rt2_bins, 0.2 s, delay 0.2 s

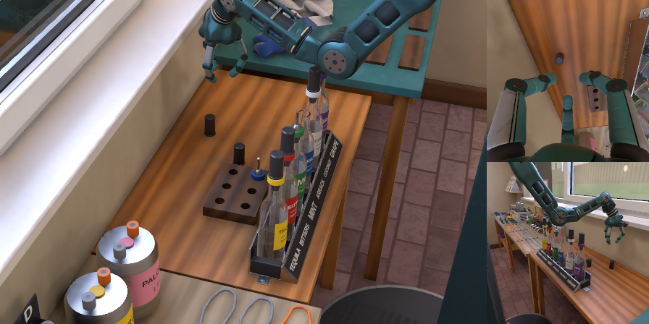R 584 -41 194, 0 0 -100, -86 51 0, 43, tips 0 -30 152, 26 15 153, -26 15 153. Base. Camera -208 1405 1174, 36 -71 -60, -88 -46 3

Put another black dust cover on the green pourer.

0 137 128 97 128 128 124 180 128 128 128 128 128 128 128 128 128 128 128 128
